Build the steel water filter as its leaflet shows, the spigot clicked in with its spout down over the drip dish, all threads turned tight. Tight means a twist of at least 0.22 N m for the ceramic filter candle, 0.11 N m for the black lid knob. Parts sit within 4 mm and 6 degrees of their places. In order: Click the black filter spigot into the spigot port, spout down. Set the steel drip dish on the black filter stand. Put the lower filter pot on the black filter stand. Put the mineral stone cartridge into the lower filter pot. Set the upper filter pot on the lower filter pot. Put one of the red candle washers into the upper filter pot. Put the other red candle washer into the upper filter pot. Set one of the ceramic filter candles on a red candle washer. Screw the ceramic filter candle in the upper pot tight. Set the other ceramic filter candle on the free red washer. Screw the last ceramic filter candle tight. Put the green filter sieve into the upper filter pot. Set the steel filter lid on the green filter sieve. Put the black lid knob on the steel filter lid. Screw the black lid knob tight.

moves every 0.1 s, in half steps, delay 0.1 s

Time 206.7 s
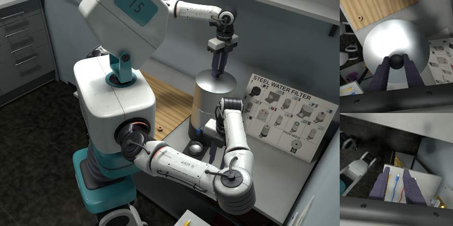C541 R552713424500600500584500445033e543643350 L561686528500600500579500561032e490627550

L500506500
L500504500
L500506500
hold
L500500500
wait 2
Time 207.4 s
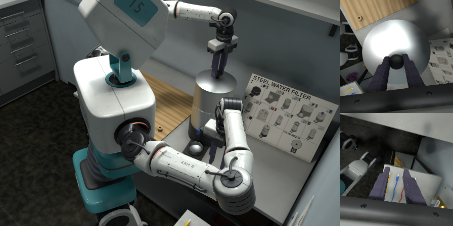C541 R552713424500600500584500445033e543643350 L561687528500600500579500561032e490627550

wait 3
L500502500
L500504500500508500500
L500504500500544500500
L500504500500582500500
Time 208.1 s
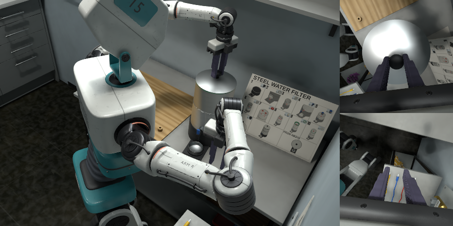C541 R552713424500600500584500446033e543643350 L561687528500600500583500555032e490627551

L500504500500600500500
L500504500500604500500
L500504500500604500500
L500504500500602500500
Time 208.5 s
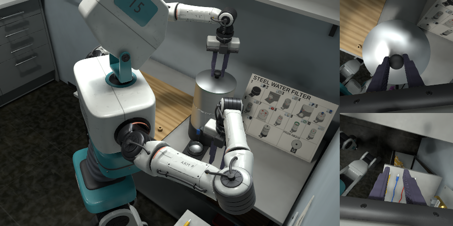C541 R552713424500600500584500446033e543643350 L561687528500600500599500484032e491630552

L498504500500602500500
L498504500500604500500
L500504500500604500500
L500504502500604500500
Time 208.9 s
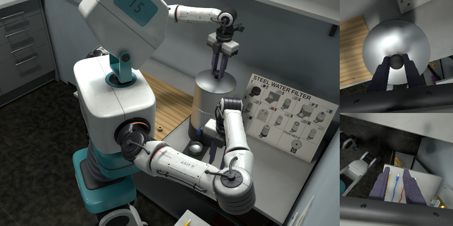C541 R552713424500600500584500446033e543643350 L561687528500600500558500419032e491633553

L500504502500604500500e501506504
L500504502500604500500
L500504502500604500500
L500504502500602500500
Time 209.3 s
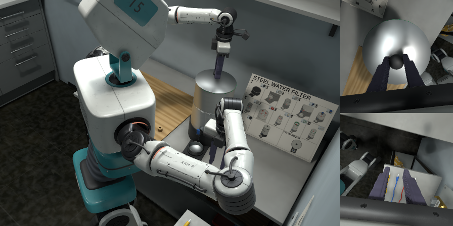C541 R552713424500600500584500446033e543643350 L561687528500600500483500401032e492635554

L500504502500602500500
L500504502502604500500
L502504502500604500500
L502504502500602500500
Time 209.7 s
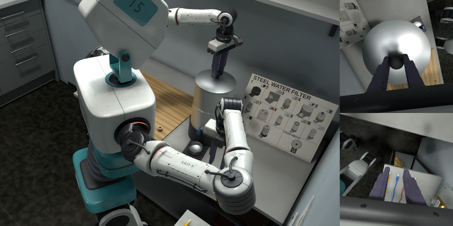C541 R552713424500600500584500446033e543643350 L561687528500600500413500451032e493638555

L502504502502602498500
L502504502500604500500
L502504502500604500500
L502504502500604498500e499506504
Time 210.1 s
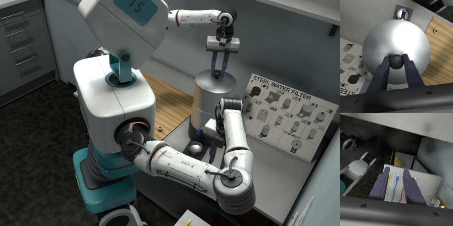C541 R552713424500600500584500445033e543643350 L561687528500600500404500527032e494641555

L502504502500602500500
L502504500500602500500
L502504500500604498500e496492501
L502504500500604498500
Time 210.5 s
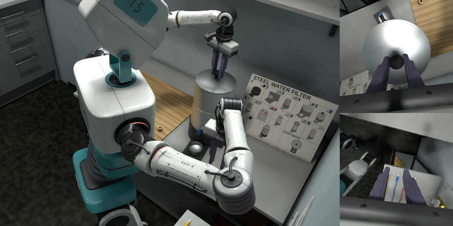C541 R552713424500600500584500445033e543643350 L561687528500600500451500587032e494640555

L502504500500602500500
L502504500500596500500
L502504500500560498500
hold
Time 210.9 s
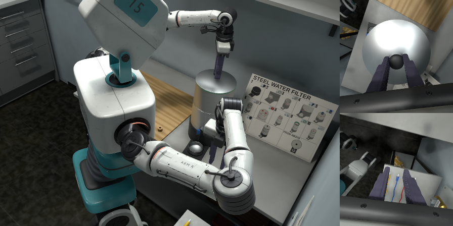C541 R552713424500600500584500446033e543644350 L561687528500600500511500599032e494641555

L502504500500504500500
hold
hold
L502502500500498500512
L502498500
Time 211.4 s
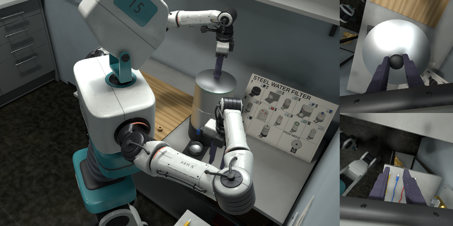C541 R552713424500600500584500446033e543643350 L561687528500600500515500599032e494642555

hold
L500498500500492498500
L498498500500454498500e496488501
L500498500500414500500
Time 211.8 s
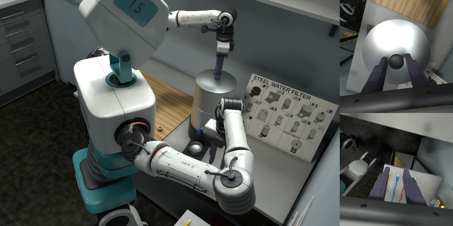C541 R552713424500600500584500445033e543643350 L561687528501600500507500600044e494641555

L500498500500398500500
L500502500498394500500
L500500500498392500500
L500500500500392500500
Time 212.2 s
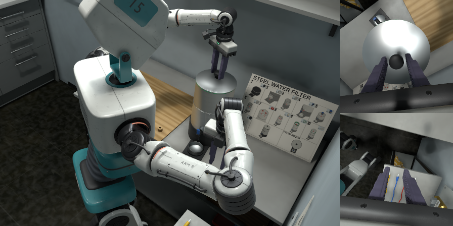C541 R552713424500600500584500446033e543643350 L561687528500600500435500576044e493639555

L500500500500394500500e497486497
L500500498498394500500
L500500500500394500500
L500500500500394500500
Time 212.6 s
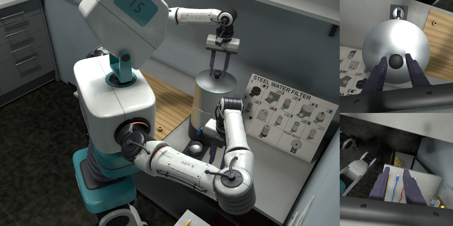C541 R552713424500600500584500446033e543643350 L561687528500600500401500514044e493637555

L500500500500392498500
L500500500500392500500
L500500500498394500500e495484495
L500500500498394498500
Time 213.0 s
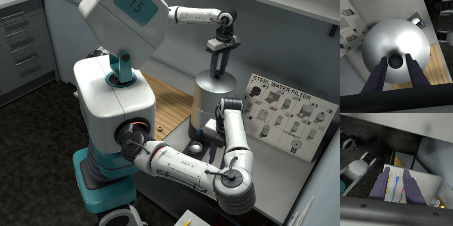C541 R552713424500600500584500446033e543643350 L561687528500600500422500437044e492635554

L500500500500394500500
L500498500500394500500
L500500500500392500500
L500500500500392500500
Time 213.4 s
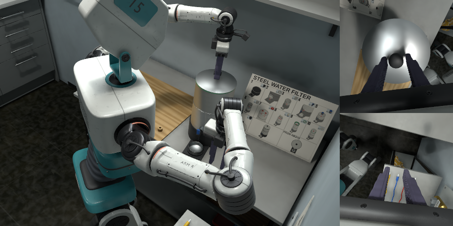C541 R552713424500600500584500445033e543643350 L561687528500600500493500400044e491632553

L500500500500394500500e493482492
L500500500500394498500
L500500500500394498500
L500500500498394500500
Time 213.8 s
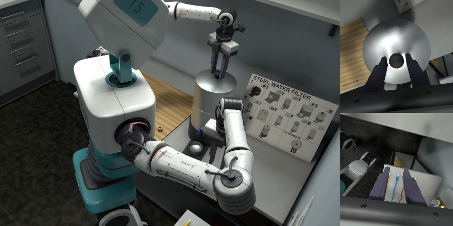C541 R552713424500600500584500445033e543643350 L561687528500600500569500427044e490628552

L500500500498394500500
L500500500500392500500
L500500500500392500500
L500500500500394500500e495480485
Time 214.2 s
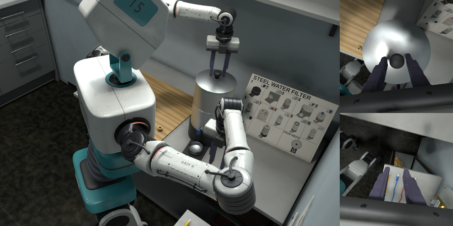C541 R552713424500600500584500446033e543643350 L561687528501600500600499501044e489626550

L500500500500394500500
L500498500500402500500
L500500500498440500500
L500500500498480500500
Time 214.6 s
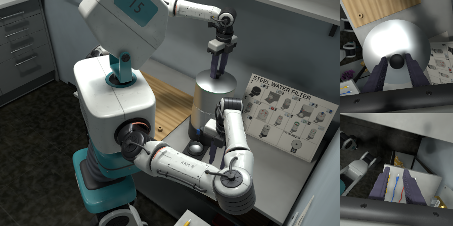C541 R552713424500600500584500445033e543643350 L561687528500600501569499572044e488622547

hold
L500500500
L500500500500500500460
L500500500500500500460
